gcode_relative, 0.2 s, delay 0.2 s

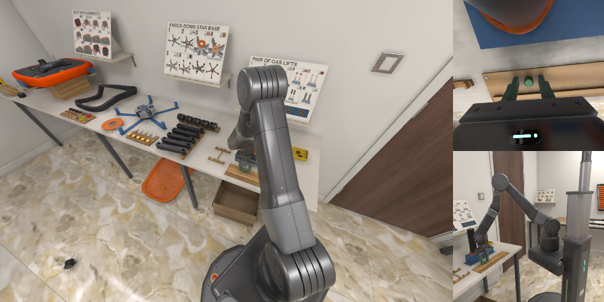R 341 402 20, 0 0 -100, 38 -93 0, 40. Base. Camera -114 62 744, 47 51 -72, 73 -68 0

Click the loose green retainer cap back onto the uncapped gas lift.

G91 G1 X0.0 Y0.0 Z0.0 A0.0 B0.0 C0.0 S8.4
